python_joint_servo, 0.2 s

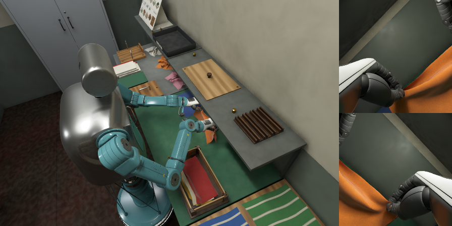R joints 31 12 -47 95 -20 -65 55, 560 -65 119, 39 0 -92, 92 0 39, 0, tips 18 44 123, 21 58 126, 4 54 124. L joints 26 17 -40 100 -16 -61 49, 560 116 120, 39 0 -92, -92 -1 -39, 0, tips 20 -45 122, 21 -59 127, 5 -55 126. Torso joints 360. Base. Camera 166 -682 1064, 16 66 -73, 93 -35 -12
right.servo_j([0.535, 0.204, -0.829, 1.662, -0.341, -1.132, 0.958])
right.gripper.move(0.000)
right.move_thumb(0.018, 0.044, 0.123)
right.move_index(0.021, 0.058, 0.126)
right.move_middle(0.004, 0.054, 0.124)
left.servo_j([0.455, 0.289, -0.702, 1.747, -0.278, -1.071, 0.862])
left.gripper.move(0.000)
left.move_thumb(0.020, -0.045, 0.122)
left.move_index(0.021, -0.059, 0.127)
left.move_middle(0.005, -0.055, 0.126)
torso.move(0.360)
base.move(0.000, 0.000, 0.000)

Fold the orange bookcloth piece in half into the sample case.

right.servo_j([0.494, 0.223, -0.840, 1.786, -0.379, -1.195, 0.943])
right.move_thumb(0.018, 0.046, 0.121)
right.move_index(0.021, 0.052, 0.124)
right.move_middle(0.005, 0.052, 0.123)
left.servo_j([0.401, 0.319, -0.698, 1.882, -0.310, -1.126, 0.857])
left.move_thumb(0.020, -0.048, 0.121)
left.move_index(0.022, -0.054, 0.126)
left.move_middle(0.005, -0.054, 0.125)
